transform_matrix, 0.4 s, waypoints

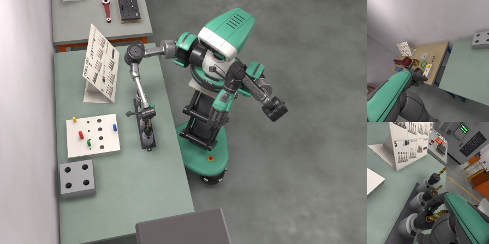R 402 -245 142, 0 0 -100, -82 -57 0, 52, tips 15 13 124, 24 80 126, 6 79 125, -10 40 66, -21 39 60. L 438 154 539, 0 0 -100, -100 0 0, 96, tips 15 12 123, 21 -106 124, 4 -106 125, -13 -107 122, -28 -104 102. Base. Camera 1299 337 1834, -49 -19 -85, -47 88 8
right matrix: 0.567 -0.823 -0.001 0.402 -0.823 -0.567 0.004 -0.245 -0.004 -0.002 -1.000 0.142; gripper: 0.052; thumb: 0.015 0.013 0.124; index: 0.024 0.080 0.126; middle: 0.006 0.079 0.125; ring: -0.010 0.040 0.066; little: -0.021 0.039 0.060
left matrix: -0.001 -1.000 0.000 0.438 -1.000 0.001 -0.002 0.154 0.002 0.000 -1.000 0.539; gripper: 0.096; thumb: 0.015 0.012 0.123; index: 0.021 -0.106 0.124; middle: 0.004 -0.106 0.125; ring: -0.013 -0.107 0.122; little: -0.028 -0.104 0.102
base: 0.000 0.000 0.000

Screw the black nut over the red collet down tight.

right matrix: 0.997 -0.080 -0.002 0.402 -0.080 -0.997 0.002 -0.246 -0.002 -0.001 -1.000 0.143; index: 0.024 0.080 0.125; middle: 0.006 0.080 0.125; little: -0.021 0.039 0.059
left matrix: -0.001 -1.000 0.001 0.438 -1.000 0.001 -0.002 0.154 0.002 -0.001 -1.000 0.539
